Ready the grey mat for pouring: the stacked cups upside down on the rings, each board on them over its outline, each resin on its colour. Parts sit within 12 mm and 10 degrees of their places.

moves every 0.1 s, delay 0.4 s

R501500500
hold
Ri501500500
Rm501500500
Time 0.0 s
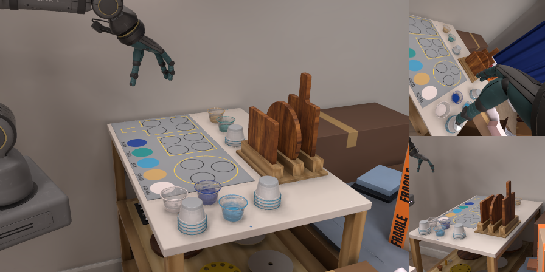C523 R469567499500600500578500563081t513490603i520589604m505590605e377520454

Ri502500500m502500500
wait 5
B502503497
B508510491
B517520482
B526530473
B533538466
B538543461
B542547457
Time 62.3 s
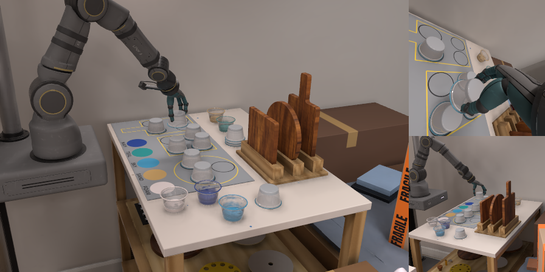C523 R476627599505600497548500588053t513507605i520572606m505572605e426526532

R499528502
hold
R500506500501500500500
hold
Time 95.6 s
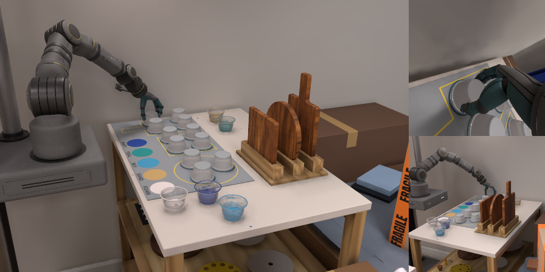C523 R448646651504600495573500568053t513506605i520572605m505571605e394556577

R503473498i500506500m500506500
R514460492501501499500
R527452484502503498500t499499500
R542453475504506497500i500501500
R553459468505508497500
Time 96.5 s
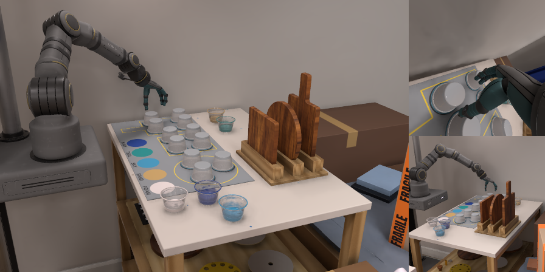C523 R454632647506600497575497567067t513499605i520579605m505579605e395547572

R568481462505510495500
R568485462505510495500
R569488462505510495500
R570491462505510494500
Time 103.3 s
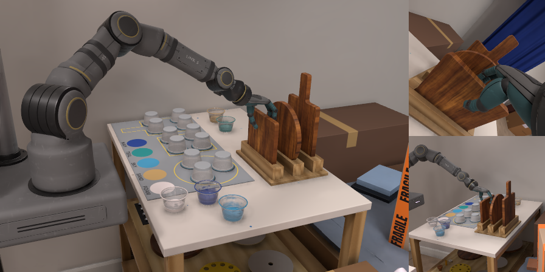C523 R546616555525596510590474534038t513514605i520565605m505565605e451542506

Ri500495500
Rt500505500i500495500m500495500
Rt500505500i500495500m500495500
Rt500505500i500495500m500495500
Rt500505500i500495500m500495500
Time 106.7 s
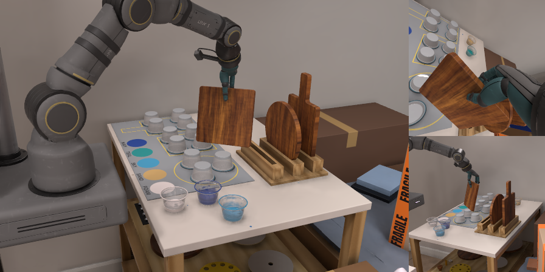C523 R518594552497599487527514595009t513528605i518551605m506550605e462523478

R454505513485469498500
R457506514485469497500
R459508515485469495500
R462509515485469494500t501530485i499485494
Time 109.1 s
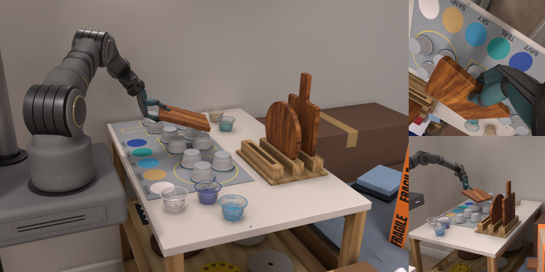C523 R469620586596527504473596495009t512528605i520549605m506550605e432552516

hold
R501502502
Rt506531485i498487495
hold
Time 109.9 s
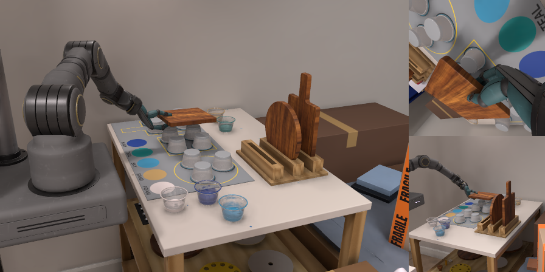C523 R471628596594501535501600496009t512528605i520549605m506550604e425559518

hold
hold
R501499499
hold
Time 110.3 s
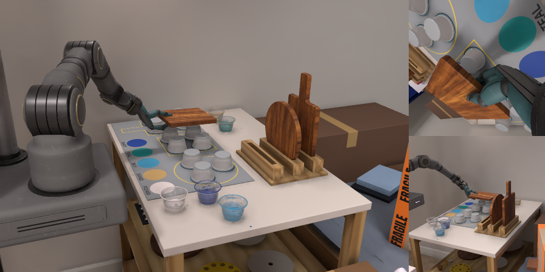C523 R471628596594501535501600496009t513528605i520549605m506550604e425559518

hold
R501507498502501500500
R500515498504501501500
R500522498505501501500
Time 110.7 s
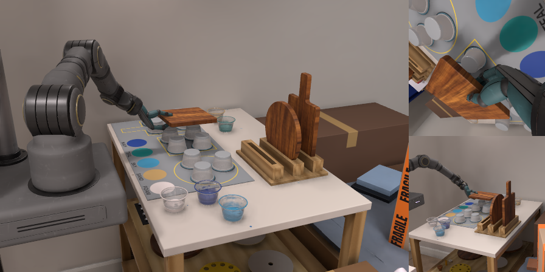C523 R471628596593500536501600497009t513528605i520549605m506550604e425558517

R500525498505501501500
R500526498
R500526498
R500519499501500500500
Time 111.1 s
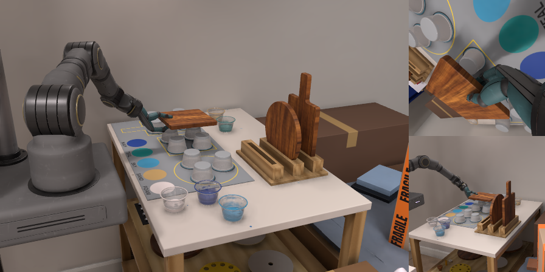C523 R471631596594500535501600499009t513528605i520549605m506550604e425560518

hold
hold
hold
hold
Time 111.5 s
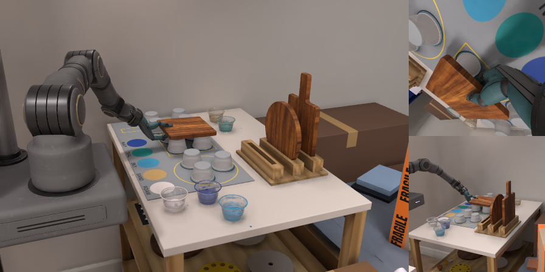C523 R471639596594500535500600502009t513528605i520549605m506550604e424565518

R501500499500500501500t504524490i498490496m499490496
Rt501509498i499497499m499497499
Rt500499500i500501500m500501500
Rt500499500i500502500
Rt500499499i500502500m500502500
Rt500499499i500503500m500503500
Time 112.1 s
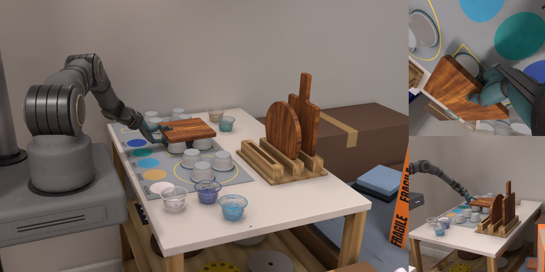C523 R471641596594500535500600502009t513528605i520549605m506550604e424568519

Rt500495499i500505500m500506500
Rt500492499i500508500m500509500
Rt500494500m500506501
Rt500497500m499503501
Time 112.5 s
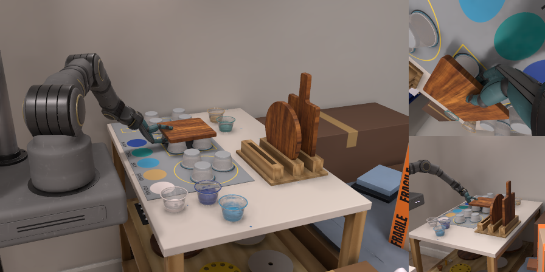C523 R471641596594500535499600502013t513525605i521551605m506551604e424568519

R498499499
R488499495t500501500
R476498490
R467492487
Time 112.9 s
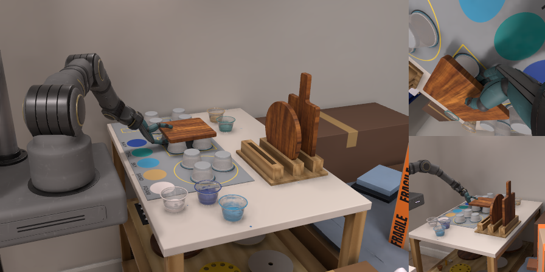C523 R471641596594500535499600502025t513520604i520557605m506558604e424568519

R465482485
R473463488499501501500
R485447491499504504500
R499443492497509511500
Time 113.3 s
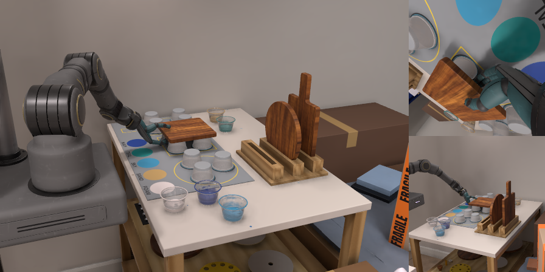C523 R468641595594500535499600502028t513519604i520560605m505559605e423566519

R509449491495515519500
R516461489494520527500
R521472488494523532500
R525478488496526534500
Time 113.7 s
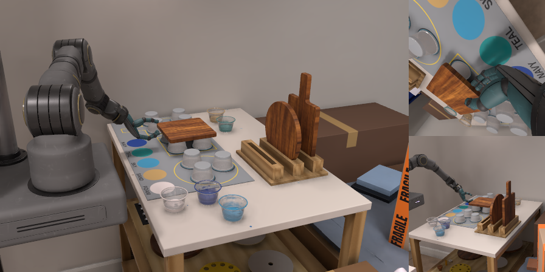C523 R459635591594501535498600502028t513519604i520560605m505559605e418556516

R528481488499527535500
R531482488502529535500
R534483487504530534500
R536484486506531532500
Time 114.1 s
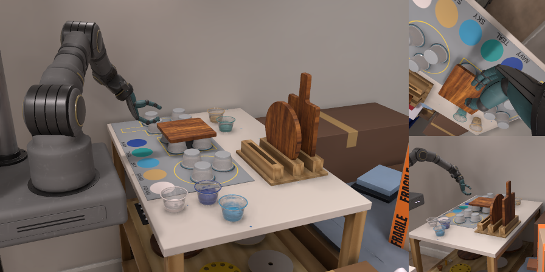C523 R462620587595525516475597499028t513519604i520560605m505559605e428546514

R538484486509532530500
R539485486511533528500
R541485486514534526500
R543486485515535524500
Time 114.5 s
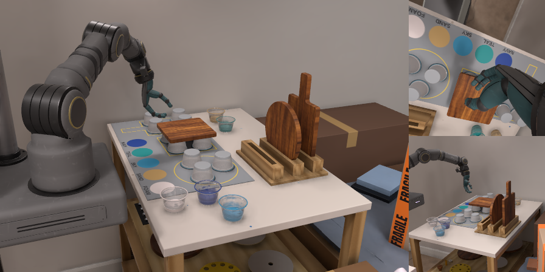C523 R470616583581558489443581511028t513519604i520560605m505559605e441548512

R545486485517536522500
R547486484518537519500
R548486484519538516500
R548486484519539513500
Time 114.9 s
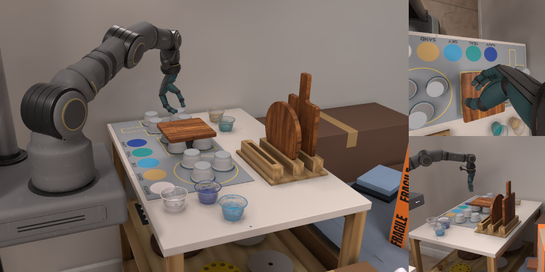C523 R481612579552581473430558541028t513519604i520560605m505559605e454550509

R549487484519539511500
R550487484519540508500
R552488484518540506500
R553488485517541503500
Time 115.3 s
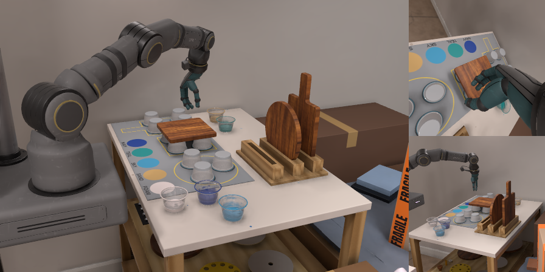C523 R494608574522594475442533575028t513519604i520560605m505559605e465546499

R554488485516542501500
R554489486515543499500
R555489486514543498500
R556489487512543497500
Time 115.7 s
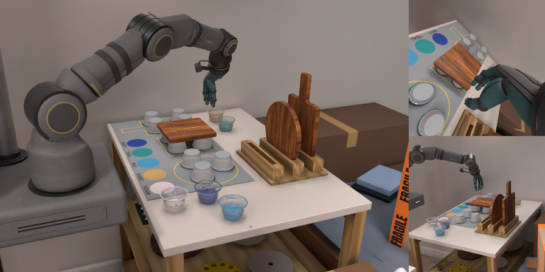C523 R509605571504599489477511597028t513519604i520560605m505559605e472540488

R557489488510543496500
R557490489508544495500
R558490489507544495500
R558489490505544495500
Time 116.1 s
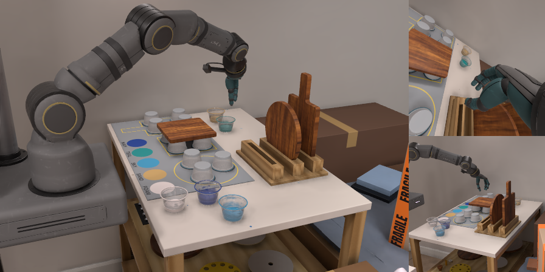C523 R525602567502600505522495597028t513519604i520560605m505559605e472535482

R558488492504543495500
R550488495502538495500
R539490498501530495500
R524493501500520496500
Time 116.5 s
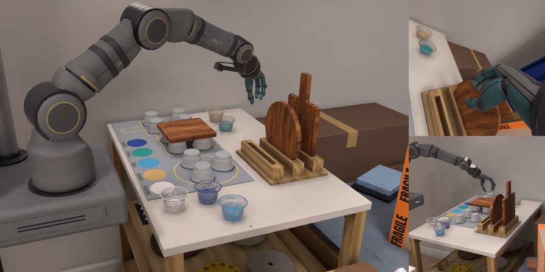C523 R543599564509599511563486576028t513519604i520560605m505559605e469534486

hold
hold
hold
hold
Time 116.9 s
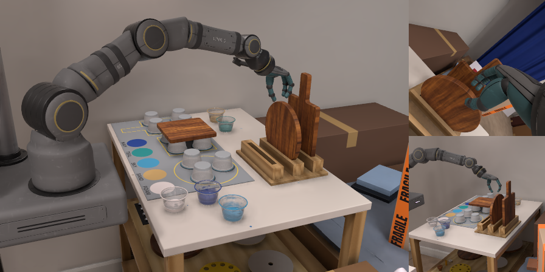C523 R560596561517598509588481543028t513519604i520560605m505559605e468545497

R500499499
R500501499t500497500i500503500m500503500
R500509499t500495500i500505500m500505500
R500520499
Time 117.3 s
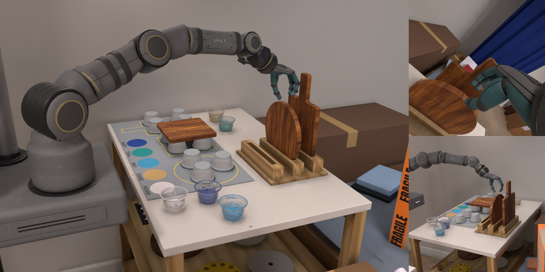C523 R563595562520598507591479535028t513519604i520560605m505559605e469551499

R500534499
R500544499
R500545499
R500539499
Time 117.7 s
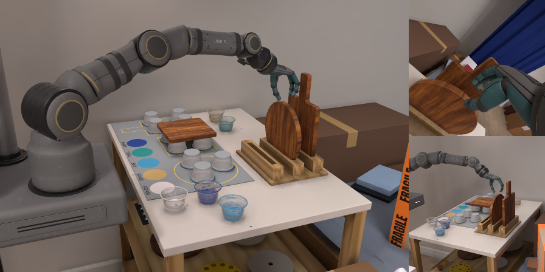C523 R563597562520598507591479535034t512516604i520563605m505563605e468551499

R500526499
R500514499
hold
hold
